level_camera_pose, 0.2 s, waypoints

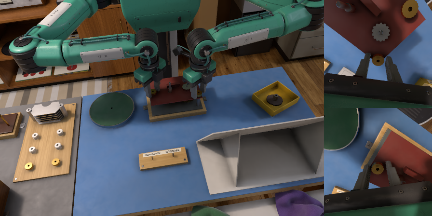R -82 685 675, -1 100 0, 67 0 74, 34. L 82 684 657, 0 100 1, 77 0 64, 34. Base. Camera 784, -5 76 65, 100 7 0
R479671419499600500567500574034 L521671414500600501577500564034 B500500500

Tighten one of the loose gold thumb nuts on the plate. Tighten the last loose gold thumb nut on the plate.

R480671419499600500521500598034 L521671414500600500539500592034
